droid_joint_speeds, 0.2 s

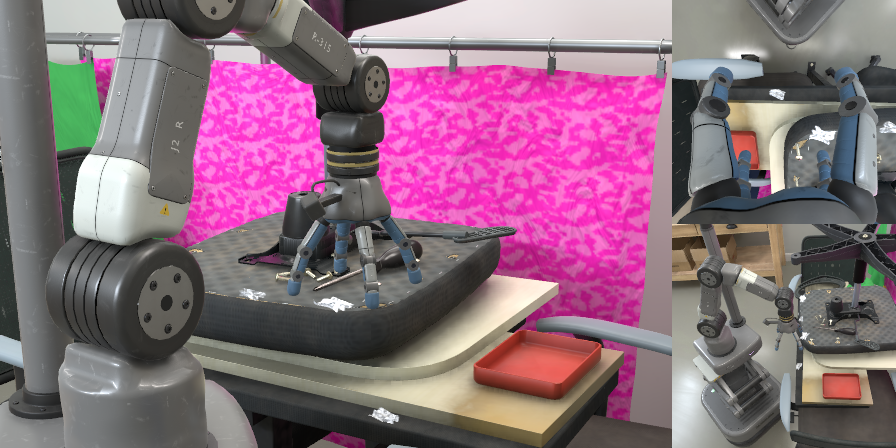R joints -39 12 109 0 59 -51, 286 212 185, 0 0 -100, 0 100 0, 126, tips 0 -73 123, 72 0 123, 0 72 123, -72 0 123. Torso joints 16. Camera 4 -882 533, 22 94 -24, 97 -24 -2

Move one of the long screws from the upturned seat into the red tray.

[-0.11, 0.13, -0.16, 0.06, -0.01, 0.19, 0.01, 0.000, 0.035, 0.000, -0.035, 0.000, 0.000, 0.000, -0.035, 0.000, 0.035, 0.000, 0.000, 0.000]
